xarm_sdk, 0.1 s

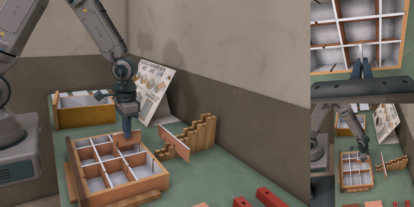R 443 -87 948, 0 0 -100, 0 100 0, 5. Base. Camera 221 -760 1297, 42 85 -32, 90 -44 1
arm.set_servo_cartesian([443.4, -87.2, 947.7, 179.8, -0.2, 180.0])
arm.set_gripper_position(38)
base.move(0.0, 0.0, 0.0)

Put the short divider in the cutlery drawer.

arm.set_servo_cartesian([443.4, -87.6, 945.0, 179.8, -0.2, 179.9])
arm.set_gripper_position(0)
